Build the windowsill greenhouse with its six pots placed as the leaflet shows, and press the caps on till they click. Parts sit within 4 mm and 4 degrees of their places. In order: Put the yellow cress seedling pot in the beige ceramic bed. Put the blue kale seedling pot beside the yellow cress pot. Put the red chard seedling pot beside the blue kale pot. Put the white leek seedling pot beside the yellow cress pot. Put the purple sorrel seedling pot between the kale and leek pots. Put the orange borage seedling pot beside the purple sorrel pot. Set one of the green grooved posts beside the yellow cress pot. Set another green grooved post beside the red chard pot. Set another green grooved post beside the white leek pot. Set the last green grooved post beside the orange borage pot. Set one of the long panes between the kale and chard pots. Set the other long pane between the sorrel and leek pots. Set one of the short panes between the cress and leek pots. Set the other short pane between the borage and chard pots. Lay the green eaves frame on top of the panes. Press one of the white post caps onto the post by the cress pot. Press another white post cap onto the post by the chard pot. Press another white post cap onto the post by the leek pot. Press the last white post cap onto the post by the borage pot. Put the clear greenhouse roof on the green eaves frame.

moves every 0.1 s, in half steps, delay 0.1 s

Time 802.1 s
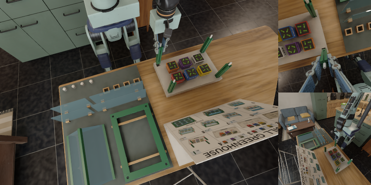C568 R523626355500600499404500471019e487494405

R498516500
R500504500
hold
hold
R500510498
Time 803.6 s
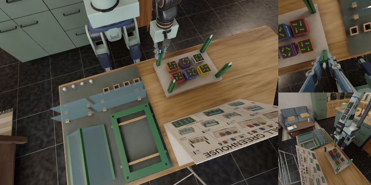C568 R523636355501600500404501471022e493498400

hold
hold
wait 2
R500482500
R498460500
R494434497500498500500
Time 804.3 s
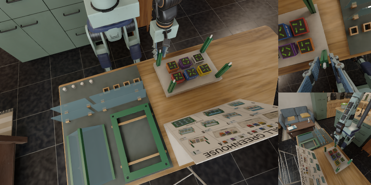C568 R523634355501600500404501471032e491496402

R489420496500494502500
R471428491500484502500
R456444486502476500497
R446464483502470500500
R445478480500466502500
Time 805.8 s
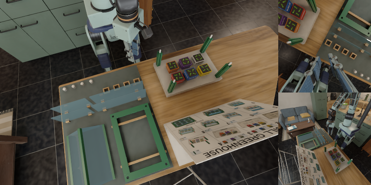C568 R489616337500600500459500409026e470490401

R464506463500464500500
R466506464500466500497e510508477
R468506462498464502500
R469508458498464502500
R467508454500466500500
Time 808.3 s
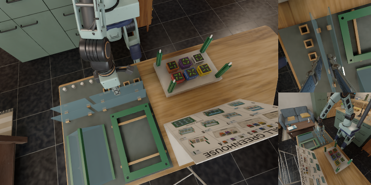C568 R470642310500600500529500404019e475507367

hold
R500498500500500500481
hold
hold
hold
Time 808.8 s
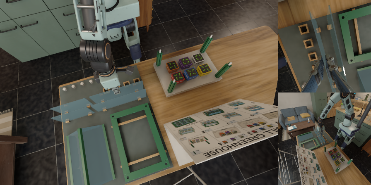C568 R470642310500600500529500404003e475507368

hold
hold
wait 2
R502480500
R504458501
R517434507
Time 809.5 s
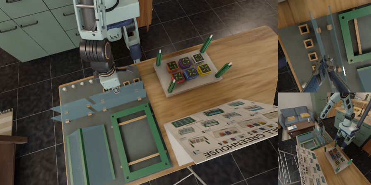C568 R471639309500600500529500404002e474504370

R534422512
R555422520
R575434525
R589450528
R595460529
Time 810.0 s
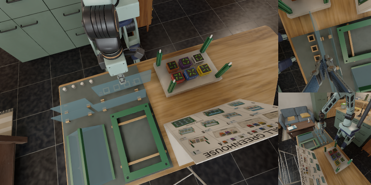C568 R485620315500600499529499404002e476497385

R597468527
R599472523e528500523
R602474522e533504518
R604474520
R603474516
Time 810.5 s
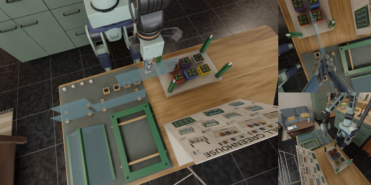C568 R512611322500600500529500404002e484497391

R603474514
R604474510
R602474508
R605472504
R603476504
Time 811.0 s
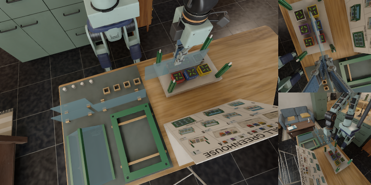C568 R541604325500600500529500404002e495502390

R602482499
R598488497e555542487
R584500496
R560514496
R527524497
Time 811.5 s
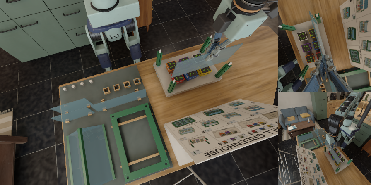C568 R566601324499600500529501404002e508513385

R508528499
R502518500
R500506500
hold
hold
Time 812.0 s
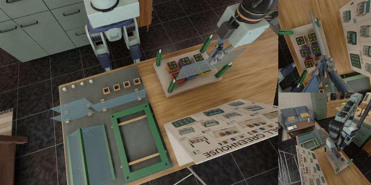C568 R568606324500600500529500404002e509514385

R500510500
R500520500
R500526500
R500526500
R500530502
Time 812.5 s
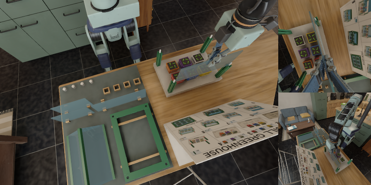C568 R568611324500600500529500404002e510516384

R500536500
R500544500
R498552500
R498556500
R500554500
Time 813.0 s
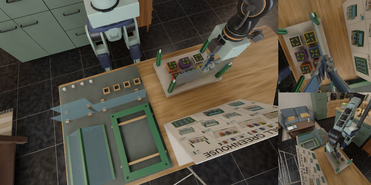C568 R568624324500600500529500404002e513520382

R500554500
R500548500e514518498
R500536500
R500524502
R498512500
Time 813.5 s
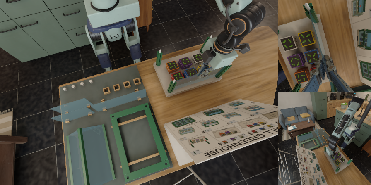C568 R568636324500600500529500404002e516524380

hold
hold
R500502500500500500510
hold
hold
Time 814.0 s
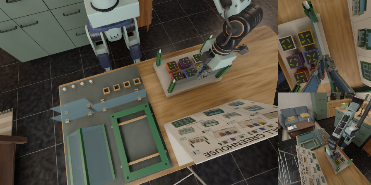C568 R568636324500600500529500404016e516525380

hold
hold
hold
R500482500
R498460500
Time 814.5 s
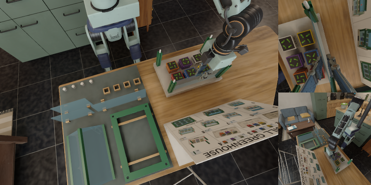C568 R568635324500600500529500404016e516524381

R485442495
R467434492
R442440484
R421458478
R409478474500500500500
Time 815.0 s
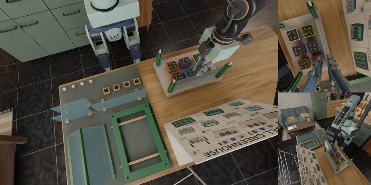C568 R556620321501600500529500404016e506513382

R403490475e457468501
R401500475
R403504475502500502503
R401504473
R399506472500500500500
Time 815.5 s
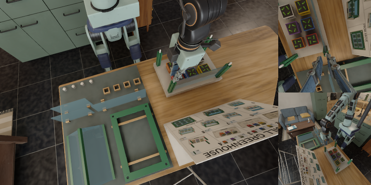C568 R529619314500600500529500404019e494506381

R399504472
R399506474
R403506473e471494489
R401506473
R401506475
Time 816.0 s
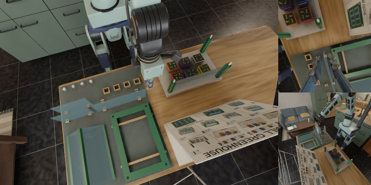C568 R501621306501600500529500404019e483503377

R403506475
R405508475
R411512476
R428516481
R452518486
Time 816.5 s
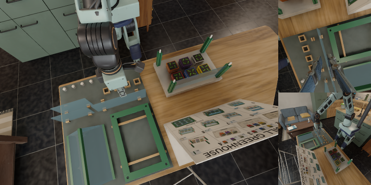C568 R477624300501600500529499404019e474504371

R475522492
R492526499
R500516502
hold
hold
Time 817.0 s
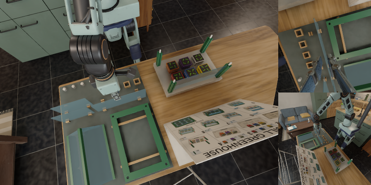C568 R474628299501600500529499404019e473505368

R502516500
R502534500
R502548500e516522478
R500550498e516524476
R500544500500500502500e508520479
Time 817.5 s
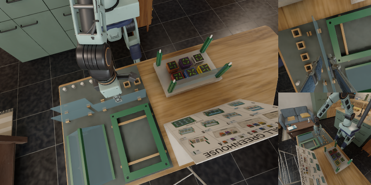C568 R474638299501600500529500404019e475510364

R498530502
R500514500
hold
R502500500
R500500500500500500481
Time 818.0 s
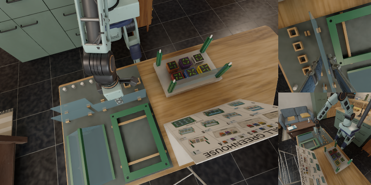C568 R474642299500600500529500404019e476511362

hold
hold
hold
hold
hold
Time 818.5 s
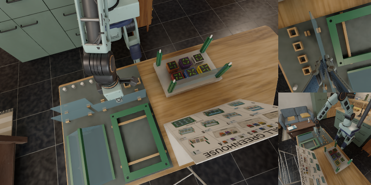C568 R474642299500600500529500404002e476512362

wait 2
R502480500
R504456503
R516430515
R530416525
R550422539
